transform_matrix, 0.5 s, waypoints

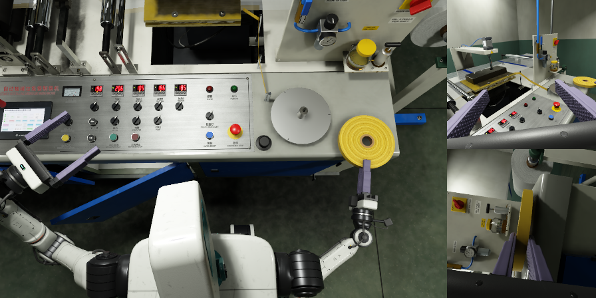R 381 -557 822, 98 -18 -2, -2 0 -100, 20. L 408 327 1155, 67 -73 -13, -73 -68 9, 128. Camera 152 -54 1984, 24 0 -97, -1 -100 -1
right matrix: -0.177 -0.021 0.984 0.381 -0.984 0.004 -0.177 -0.557 0.000 -1.000 -0.021 0.822; gripper: 0.020
left matrix: 0.153 -0.730 0.666 0.408 -0.040 -0.678 -0.734 0.327 0.987 0.085 -0.133 1.155; gripper: 0.128

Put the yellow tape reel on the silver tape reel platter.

right matrix: -0.002 0.003 1.000 0.410 -1.000 0.002 -0.002 -0.509 -0.002 -1.000 0.003 0.891; gripper: 0.000
left matrix: 0.152 -0.730 0.666 0.407 -0.039 -0.678 -0.734 0.327 0.988 0.086 -0.132 1.155
